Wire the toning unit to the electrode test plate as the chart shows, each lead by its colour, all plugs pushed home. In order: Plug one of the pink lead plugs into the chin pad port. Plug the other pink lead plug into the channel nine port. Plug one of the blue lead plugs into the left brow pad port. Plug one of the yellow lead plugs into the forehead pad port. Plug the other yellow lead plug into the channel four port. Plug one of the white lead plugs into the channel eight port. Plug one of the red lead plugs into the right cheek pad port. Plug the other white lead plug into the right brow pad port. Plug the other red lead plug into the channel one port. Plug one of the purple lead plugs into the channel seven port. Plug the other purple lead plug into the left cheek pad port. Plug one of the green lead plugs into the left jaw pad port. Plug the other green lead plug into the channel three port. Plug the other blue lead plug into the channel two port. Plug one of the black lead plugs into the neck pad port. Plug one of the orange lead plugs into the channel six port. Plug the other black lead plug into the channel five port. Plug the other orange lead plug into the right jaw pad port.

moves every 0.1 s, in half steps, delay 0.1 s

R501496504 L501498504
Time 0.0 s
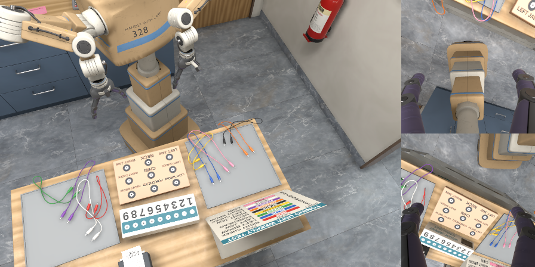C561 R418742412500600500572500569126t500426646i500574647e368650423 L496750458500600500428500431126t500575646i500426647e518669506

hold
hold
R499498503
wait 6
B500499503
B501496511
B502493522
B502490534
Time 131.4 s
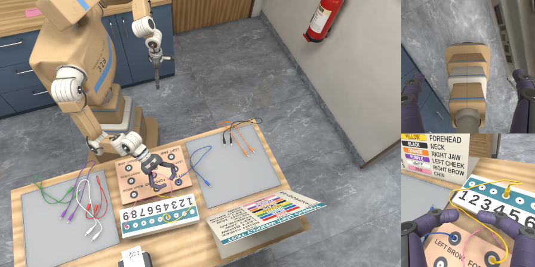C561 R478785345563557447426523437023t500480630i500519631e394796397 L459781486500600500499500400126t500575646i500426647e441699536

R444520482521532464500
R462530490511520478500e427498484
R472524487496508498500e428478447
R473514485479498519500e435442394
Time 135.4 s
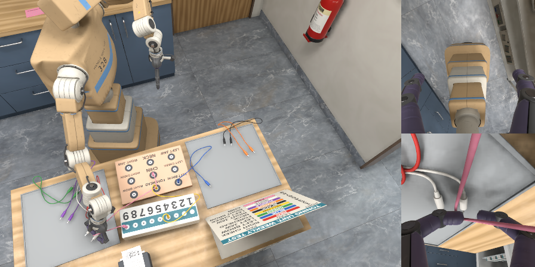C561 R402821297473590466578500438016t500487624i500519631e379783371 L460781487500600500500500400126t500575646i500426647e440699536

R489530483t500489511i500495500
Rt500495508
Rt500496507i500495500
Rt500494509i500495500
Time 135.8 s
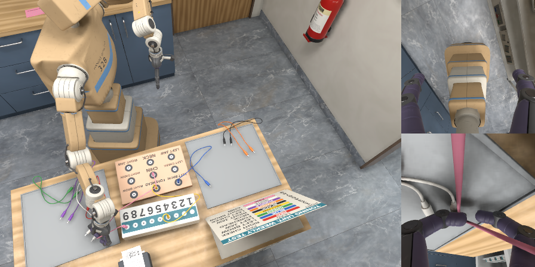C561 R403825295473590466578500438008t500492621i500516631e380782370 L459781487500600500499500400126t500575646i500426647e440699536

Rt500492511i500495500
R485508496t500492513i500495500
Rt500492513i500495500
Rt500492513i500495500
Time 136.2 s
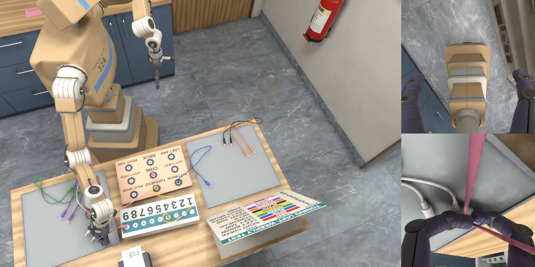C561 R403826295473590466578500438000t500499618i500511631e380782371 L459781487500600500499500400126t500575646i500426647e440699536

Rt500493513i500495500
Ri500494499
Rt500493512i500498499
Rt500493511
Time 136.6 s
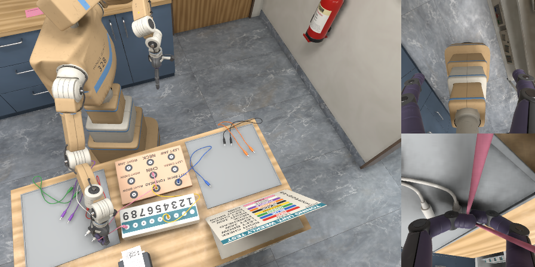C561 R403826295474590466579500438000t500502619i500509632e380782371 L459781487500600500499500400126t500575646i500426647e440699536

Rt500494511
hold
Rt500490511i500493496
Rt500494508i500484490
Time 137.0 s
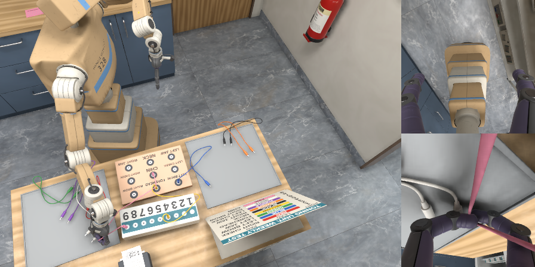C561 R403826295474590466579500438000t500504619i500511632e380782371 L459781487500600500499500400126t500575646i500426647e440699536

Rt500498506i500477484
Rt500500505i500476482
hold
hold
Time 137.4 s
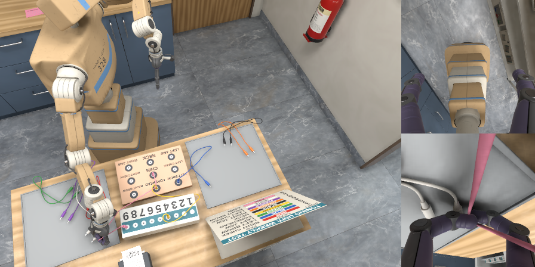C561 R403826295474590466579500438000t500503618i500509631e380782371 L459781487500600500499500400126t500575646i500426647e440700536

R488502496
R488498496499502498500t500496507i500483488
Rt500486510i500497495
R486500497t500479511i500509499
